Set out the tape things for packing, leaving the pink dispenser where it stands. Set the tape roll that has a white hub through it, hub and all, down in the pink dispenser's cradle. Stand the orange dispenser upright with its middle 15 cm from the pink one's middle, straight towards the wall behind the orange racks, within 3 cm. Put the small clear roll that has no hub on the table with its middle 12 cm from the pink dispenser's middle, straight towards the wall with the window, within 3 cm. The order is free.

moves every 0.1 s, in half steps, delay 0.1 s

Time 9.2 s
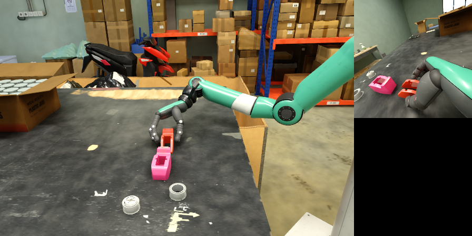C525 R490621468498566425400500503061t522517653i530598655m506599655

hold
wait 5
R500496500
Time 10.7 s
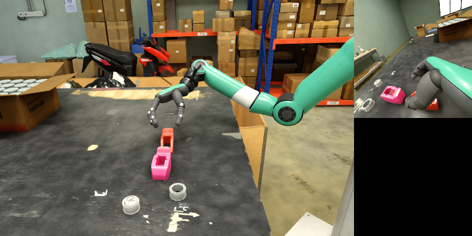C525 R491600463495566425400500507062t522517653i530599655m506599655

R505490476
R502498492498500499500
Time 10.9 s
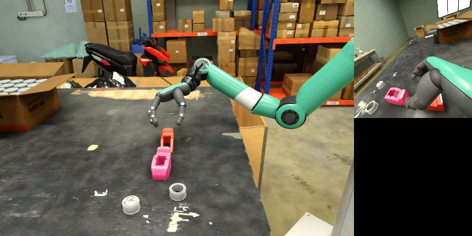C525 R492599459493565425400499509062t522517653i530599655m506599655

hold
R500500500
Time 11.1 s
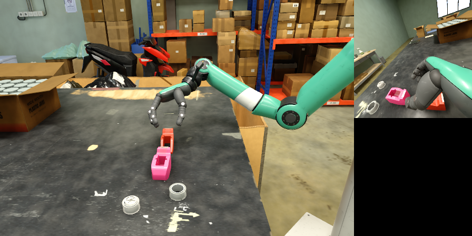C525 R492599459493565424400500509062t522517653i530599655m506599655

hold
Rt500497501i499505501m500494498
Rt500488502i497514502m501474485
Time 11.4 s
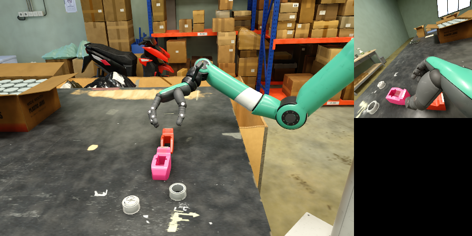C525 R492599459493565424400500509063t522516653i530601655m506598654

Rt500478500i494522500m502459462
Rt500476498i493520498m502465452
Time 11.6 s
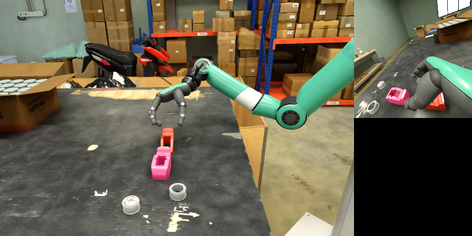C525 R492599459493565424400500509068t521504655i527615656m506571637

Rt500482497i495515496m502483461
Rm501498479
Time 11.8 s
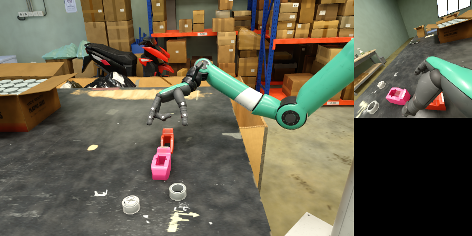C525 R492599459493565424400500509080t521490653i522626654m508555604

Rm500499490
Rm500499494
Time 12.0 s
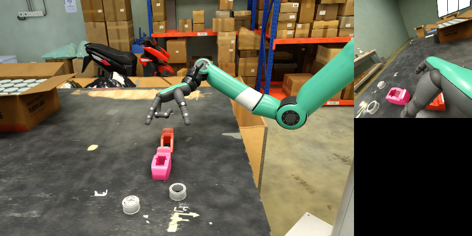C525 R492599459493565424400500509085t521487652i522629653m508555596

Rm500499497
hold
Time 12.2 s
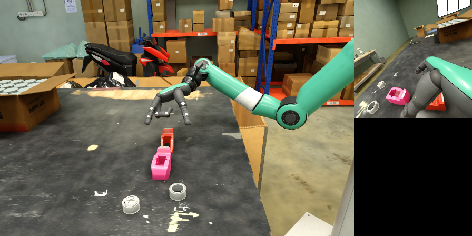C525 R492599459493565424400500509085t521487652i522630653m508554593

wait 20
R504504480500504500500t500509501i500488502
R509508457498508499500t500515501i500483502
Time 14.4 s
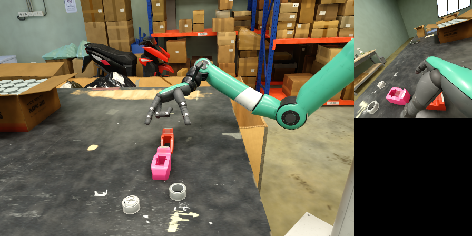C525 R492599459493565424400500509084t521487652i522629653m508554593

R513512433497510501500t500516501i500483501
R515516419497514501500t500512500i500494500
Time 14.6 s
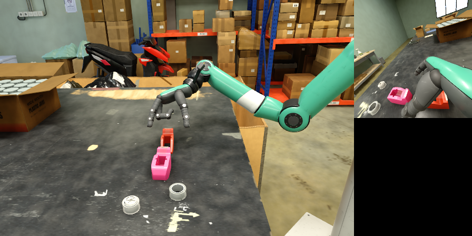C525 R493600453490564424401500513066t522498653i522615655m508554593

R518518407497516501500i500496500
R520518402496516501500t500505500i500495500m500500499
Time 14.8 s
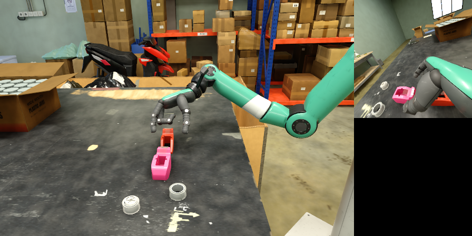C525 R495602443486564424402500519057t522505653i522611654m508554593

R520518402496516501500t500501500i500498500
R520520402496516501500
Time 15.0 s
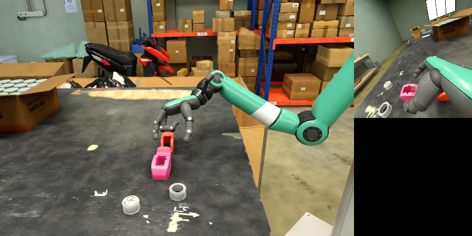C525 R496604432481563424403500525053t522508653i522608654m508554593

R519524403496516501500
R518526409497514503500m500500501
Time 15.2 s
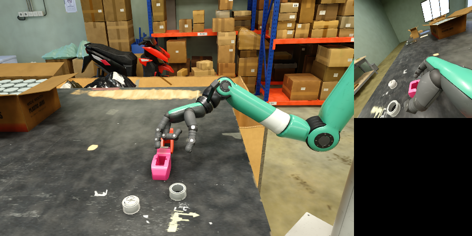C525 R498607422476562425405500531054t522507653i522609654m508554592

R514526421497512503500
R513526433497512501500
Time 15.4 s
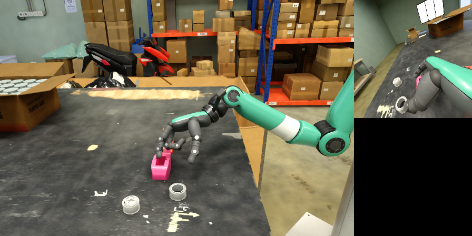C525 R500609412471561426407500536054t522507653i522609654m508554593

R511522451497508501500
R508516467497506501500
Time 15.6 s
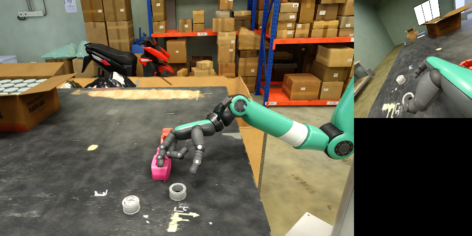C525 R501612405468560427408500540054t522507653i522609654m508554593

R503508484
R502502494
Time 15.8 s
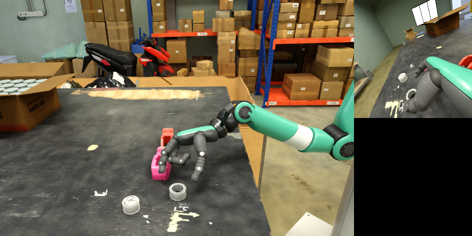C525 R502614402466559427409500542054t522507653i522609654m508554593

hold
hold
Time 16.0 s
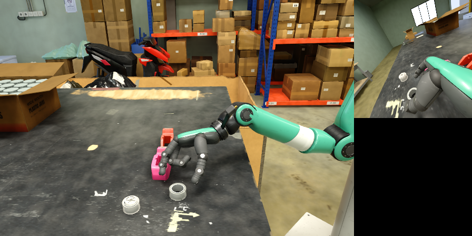C525 R502614402466559427409500542054t522507653i522609654m508554593

R495512494t500504500i500496500
R493526487t500509500i500491500
